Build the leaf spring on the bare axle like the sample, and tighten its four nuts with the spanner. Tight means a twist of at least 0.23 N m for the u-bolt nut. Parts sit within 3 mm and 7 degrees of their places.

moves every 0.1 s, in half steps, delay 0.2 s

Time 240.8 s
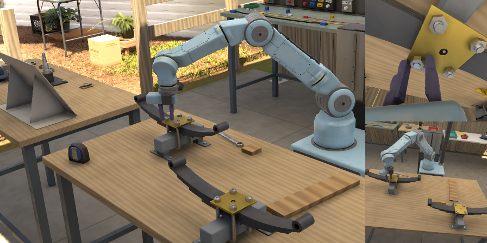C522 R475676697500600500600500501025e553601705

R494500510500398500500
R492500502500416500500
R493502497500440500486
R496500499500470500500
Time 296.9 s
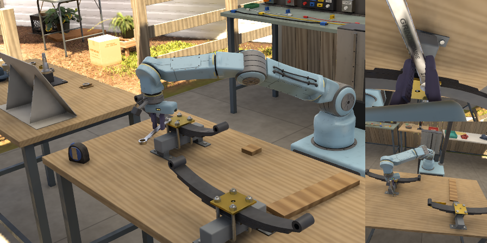C522 R463676680501600500409501541018e544625674

R503500512
R502500510
R497498507500504502500
R493498506500514500500
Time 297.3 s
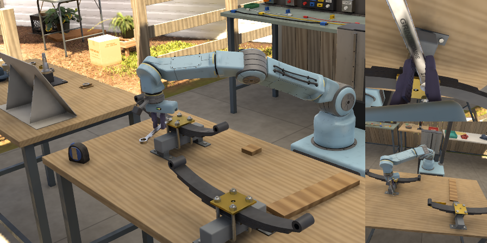C522 R464676682501600500408501540018e545624674

R488500509500524500500
R484500512500534500500
R483500514500536500500
R483500514500538500500
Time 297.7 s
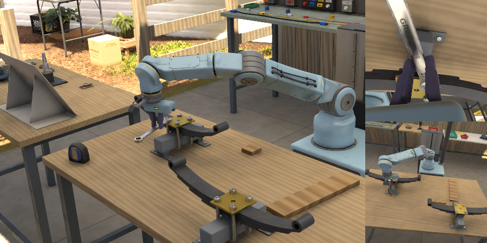C522 R461676684501600500417500555018e542627676

R485500516500538502500
R486500518500536502500
R488500519498538500500
R488500519498538500500
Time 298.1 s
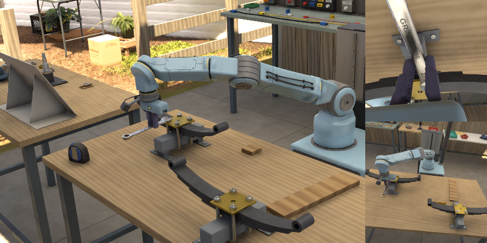C522 R457676688501600500439500579018e539631680

R490500521500538502500
R490500521500538502500
R493500522500538500500
R495500524500538500500
